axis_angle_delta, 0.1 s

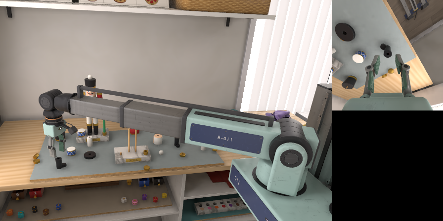R 774 -437 95, 0 0 -100, 57 82 0, 40. Base. Camera 585 594 705, -23 -89 -38, -97 23 6

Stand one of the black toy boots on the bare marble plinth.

position: 0.0 -0.1 -0.5; rotation: -0.35 0.59 -0.72 0.2; gripper: 4.0
